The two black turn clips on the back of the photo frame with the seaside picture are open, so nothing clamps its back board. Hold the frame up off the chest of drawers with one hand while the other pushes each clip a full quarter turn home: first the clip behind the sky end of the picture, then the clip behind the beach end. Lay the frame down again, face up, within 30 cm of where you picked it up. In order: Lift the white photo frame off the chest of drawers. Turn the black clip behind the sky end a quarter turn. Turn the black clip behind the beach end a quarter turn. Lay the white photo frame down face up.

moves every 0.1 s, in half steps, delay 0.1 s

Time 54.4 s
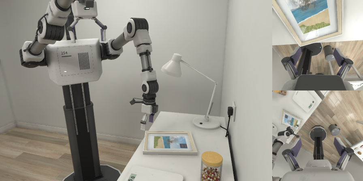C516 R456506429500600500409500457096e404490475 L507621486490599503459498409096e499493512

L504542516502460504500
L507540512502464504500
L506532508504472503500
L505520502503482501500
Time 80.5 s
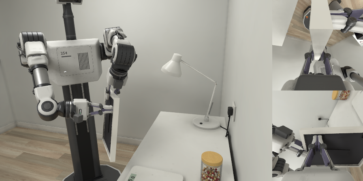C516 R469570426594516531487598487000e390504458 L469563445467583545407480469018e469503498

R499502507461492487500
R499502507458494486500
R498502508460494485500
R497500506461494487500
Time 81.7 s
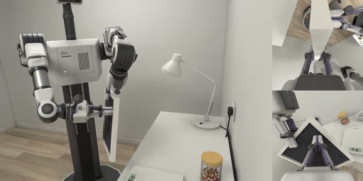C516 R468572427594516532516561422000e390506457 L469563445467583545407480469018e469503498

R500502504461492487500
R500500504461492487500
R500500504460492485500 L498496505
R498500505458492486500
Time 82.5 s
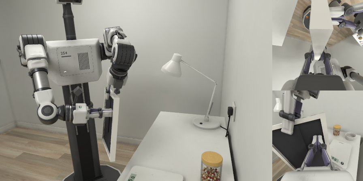C516 R468574426594516531530510405000e390507457 L469562445466583545407479469018e470503498

R500500504462492489500
R500498504473494492500
R499496507486496496510
R499496507496498497504
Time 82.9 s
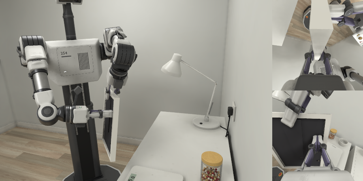C516 R468575426594516531534486407000e390508457 L469563445467583545407480468018e470503498

hold
R494498501 L498496508
R486496499
R469492494
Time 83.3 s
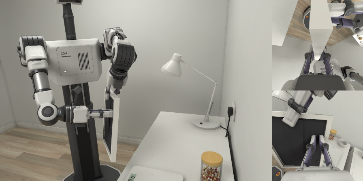C516 R468575426593516532534484407010e390508456 L469563445467583545407480468018e470503498

R456490490500500500504
R444488485
R440488485
R449488486
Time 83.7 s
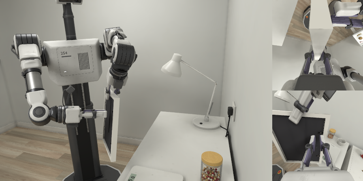C516 R461573423593516532534484407014e385506454 L469563445467583545407480469018e470503498

R464490492
R484494500
R495498503
R500498504
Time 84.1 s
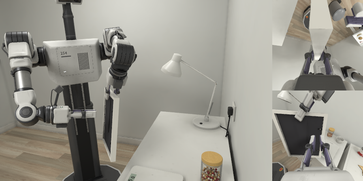C516 R453572421593516532534484407014e379504452 L469563445467583545407480468018e470503498

hold
hold
L506496515502500495500
L519494526503500489500
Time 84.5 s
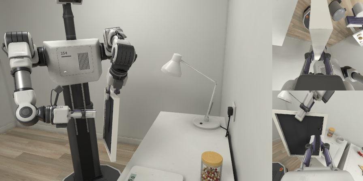C516 R453572421593516532534484407014e379504452 L469563445467583545407480468018e470503498

L538494545507502478500
L554494562509502470500
L563496575512504464500
L568498579513506461500
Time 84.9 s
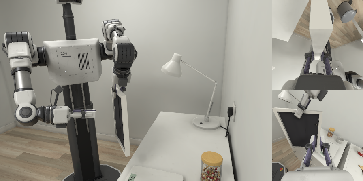C516 R453572421593516532534484407014e379504452 L477563453481585549405497468018e468494500

L570504585512508459500
L570508585512510459500
L569516586513510461500
L568524584515510460500
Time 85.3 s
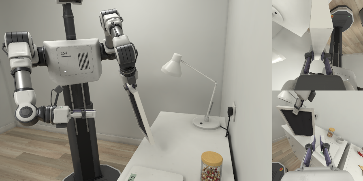C516 R453572421593516532534484407014e379504452 L491565469506582556407525474018e466482505

L564534581512510459500
L558538578512512459500
L552544576511512458500
L547548575511512458500
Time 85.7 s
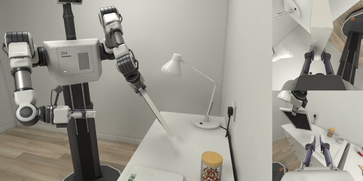C516 R453572421593516532534484407014e379504452 L503572485532572561415551484018e465479507

L540552574510512459500
L534554572509512461500
L528556573508514460500
L523556572508516460500
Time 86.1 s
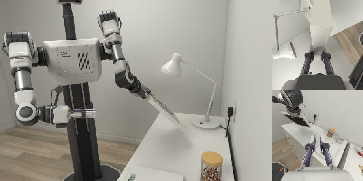C516 R453572421593516532534484407014e379504452 L511583499555557561431572494018e463483504

L516554568506516460500
L511554567504518461500
L506554562503520460500
L502554558502522461500
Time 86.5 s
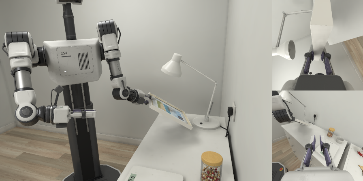C516 R453572421593516532534484407014e379504452 L515594512574538555452588504018e462495499

L496556552499524464500
L492558549498528467500
L487562543496530471500
L481564540494532472500
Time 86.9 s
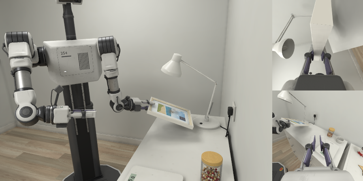C516 R453572421593516532534484407014e379504452 L515605521590520540474596509019e461513494

L474568537491534475500
L469568535490534481500
L463570533487534484500
L461570532487532489500
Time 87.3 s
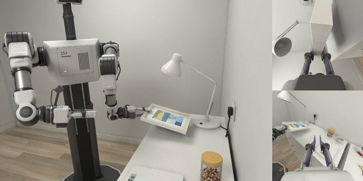C516 R453572421593516532534484407014e379504452 L510619528598508516491599507019e460537494

L469564526491524491500
L480558518493516495500
L491552509495506496500
L497548506
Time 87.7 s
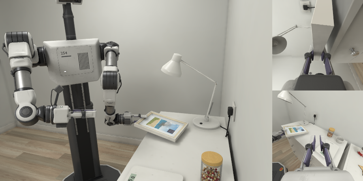C516 R453572421593516532534484407014e379504452 L504632532600504500496600503019e460558499

L499542503498500496500
L499538503
L499526503
L499516503
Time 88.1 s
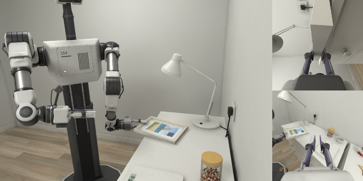C516 R453572421593516532534484407014e379504452 L504640532600502500498600502018e462567503

hold
L498502501
hold
hold
hold
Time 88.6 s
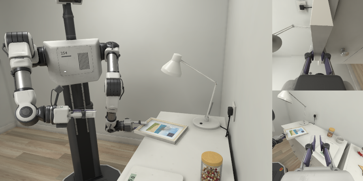C516 R453572421593516532534484407014e379504452 L504642532600502500498600502018e463569504

L501498502
L501498502500500500522
hold
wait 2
L497500504
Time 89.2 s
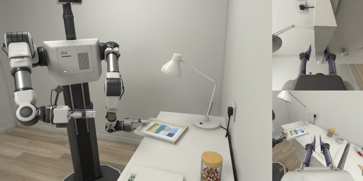C516 R453572421593516532534484407014e379504452 L504642532600502500498600502040e463569504

L492500506501506502500
L484500513499514503500
L475498520498526505500
L467496527498534505500
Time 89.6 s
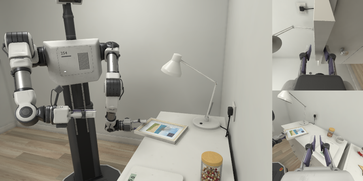C516 R453572421593516532534484407014e379504452 L503642533600503496497600502040e462570505

L469486530498534505500
L479476529497526504500
L497468520498516501500
L514466509
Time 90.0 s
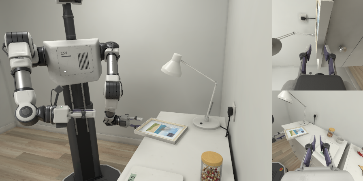C516 R453572421593516532534484407014e379504452 L497640538597507476493600502040e461574507

L532474492
L543486479
L550494471
L551498468
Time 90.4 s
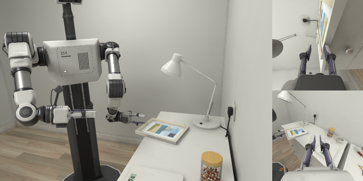C516 R453572421593516532534484407014e379504452 L502635537596507473493600502040e467571506

L549498469
L547498470
L540498476
L525498484
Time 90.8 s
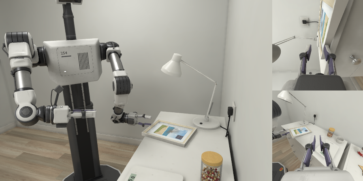C516 R453572421593516532534484407014e379504452 L512635531596506473494600502040e476566506

L512498493
hold
hold
hold
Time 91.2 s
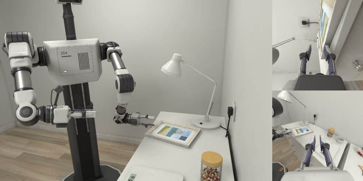C516 R453572421593516532534484407014e379504452 L516635529596507473494600502040e479565506

hold
L500500500
L500500496
L502500495
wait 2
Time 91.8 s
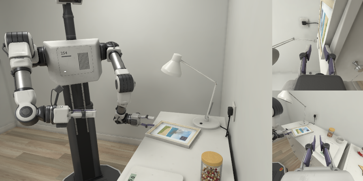C516 R453572421593516532534484407014e379504452 L516635528596507473494600502040e479564506

hold
L494496506
L487490509
L475476518
L468460521
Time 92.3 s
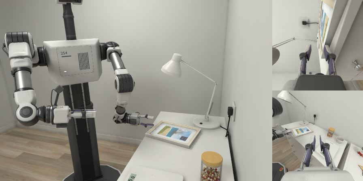C516 R453572421593516532534484407014e379504452 L514634529596507473493600502040e478564505

L466448525
L467444522
L475452518
L484466513
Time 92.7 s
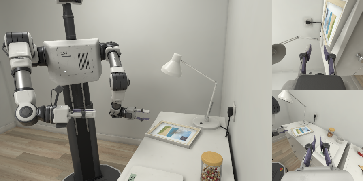C516 R453572421593516532534484407014e379504452 L508624533596507472493600502040e471560502

L492482506
hold
L499498503
hold
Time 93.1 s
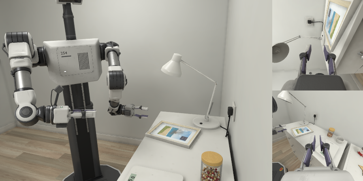C516 R453572421593516532534484407014e379504452 L507621534596507473493600502040e468558500

hold
hold
hold
hold
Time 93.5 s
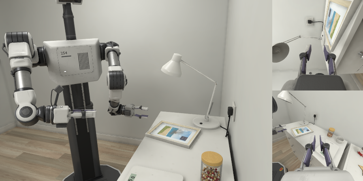C516 R453572421593516532534484407014e379504452 L507621534596507473494600502040e468558500

hold
hold
hold
hold
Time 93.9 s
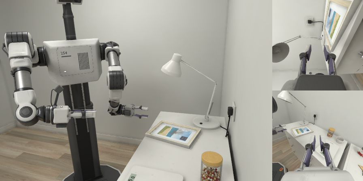C516 R453572421593516532534484407014e379504452 L507621534596507473494600502040e468558500

done
